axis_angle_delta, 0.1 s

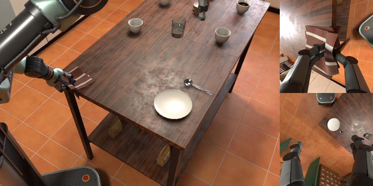R 621 -16 591, 0 0 -100, 0 100 0, 126, tips 0 -75 146, 12 74 147, -12 74 147. L 199 298 27, 45 27 -85, -64 -56 -52, 2, tips 0 13 146, 12 -7 147, -12 -7 147. Camera 357 -608 951, 13 64 -76, 98 -21 -1

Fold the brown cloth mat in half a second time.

right position: 0.0 0.0 0.0; rotation: 0.09 -0.97 -0.24 0.1
left position: 1.2 1.0 2.4; rotation: 0.58 0.81 0.00 1.1; gripper: 0.0; thumb: 0.0 -0.1 -0.1; index: 0.0 0.6 -0.1; middle: 0.0 0.6 -0.1
